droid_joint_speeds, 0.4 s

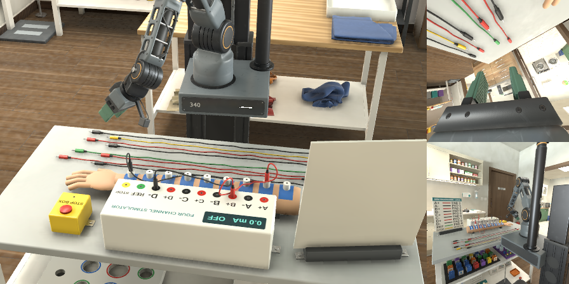R joints 22 25 118 -62 46 -36, 409 -273 164, -10 -65 -75, 89 -39 22, 44. Torso joints 518. Base. Camera 1871 183 1035, -83 -8 -54, -10 99 0

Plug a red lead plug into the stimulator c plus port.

[-0.08, 0.24, 0.11, -0.83, 0.21, 0.38, 0.54, 0.000, 0.000, 0.000, 0.000]
